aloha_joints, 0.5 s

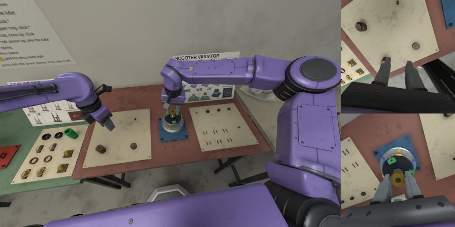R joints 117 30 69 102 84 94 -128, 471 -75 161, 0 0 -100, 25 97 0, 32. L joints 151 45 35 120 -34 -82 -146, 425 215 176, 0 0 -100, -62 -78 0, 34. Torso joints 702. Base. Head -9 53. Camera 124 -11 604, 60 -9 -80, -15 -99 0
[2.628, 0.793, 0.611, 2.102, -0.592, -1.435, -2.546, 0.37, 2.048, 0.515, 1.196, 1.782, 1.463, 1.646, -2.235, 0.34, 0.702, 0.000, 0.000, 0.000, -0.150, 0.919]

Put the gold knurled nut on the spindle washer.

[2.628, 0.794, 0.611, 2.103, -0.592, -1.435, -2.546, 0.37, 2.024, 0.515, 1.187, 1.788, 1.449, 1.618, -2.215, 0.24, 0.702, 0.000, 0.000, 0.000, -0.150, 0.919]
